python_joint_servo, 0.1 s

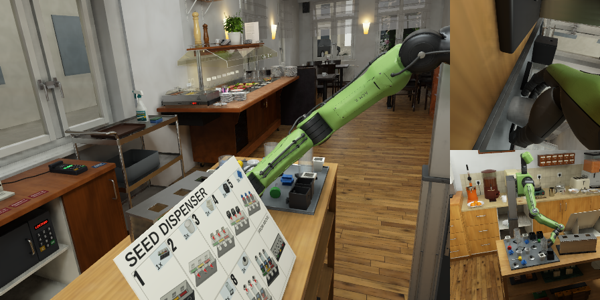R joints -5 51 62 -107 51, 132 -653 30, -88 6 -47, -7 -100 0, 63, tips 15 8 124, 24 86 125, 6 86 125, -10 40 66. Torso joints 808. Base. Camera 1046 -175 519, -81 -50 -30, -50 86 -8
arm.servo_j([-0.094, 0.895, 1.076, -1.865, 0.886])
arm.gripper.move(0.063)
arm.move_thumb(0.015, 0.008, 0.124)
arm.move_index(0.024, 0.086, 0.125)
arm.move_middle(0.006, 0.086, 0.125)
arm.move_ring(-0.010, 0.040, 0.066)
torso.move(0.808)
base.move(0.000, 0.000, 0.000)

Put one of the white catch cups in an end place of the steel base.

arm.servo_j([-0.093, 0.890, 1.072, -1.855, 0.889])
arm.move_ring(-0.010, 0.040, 0.065)
